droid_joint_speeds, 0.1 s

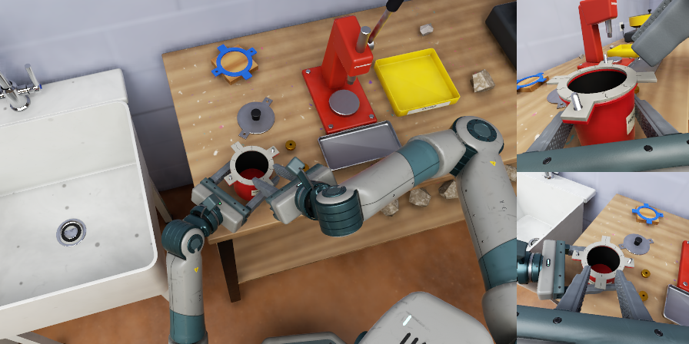R joints 77 12 -80 134 -141 100 80, 509 100 142, 62 37 -69, 52 -86 0, 44. L joints 3 9 2 129 -127 67 -31, 577 115 43, 69 -67 -25, -70 -72 0, 89. Torso joints 697. Base. Camera 75 168 1055, 44 -5 -90, -9 -100 1

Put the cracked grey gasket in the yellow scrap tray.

[0.00, 0.00, 0.00, 0.00, 0.00, 0.00, 0.00, 0.65, 0.00, 0.00, 0.00, 0.00, 0.00, 0.00, 0.00, 0.38, 0.000, 0.000, 0.000, 0.00]
